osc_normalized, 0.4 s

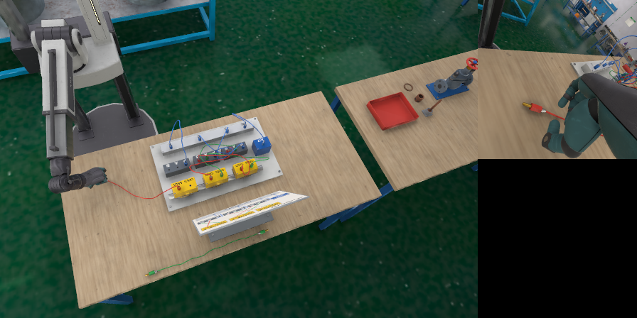R 593 -28 863, 2 4 -100, -50 87 2, 10, tips 18 27 104, 18 67 105, 6 36 87, -9 32 78, -18 32 70. Base. Camera 1285 266 2276, -37 23 -90, 36 93 9

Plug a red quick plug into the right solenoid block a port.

[-0.031, 0.165, -0.200, -0.178, 0.296, 0.140, 0.79, 0.000, 0.000, 0.000, 0.000, 0.000, 0.000, 0.000, 0.000, 0.000, 0.000, 0.000, 0.000, 0.000, 0.000, 0.000, 0.000, 0.000, 0.000]
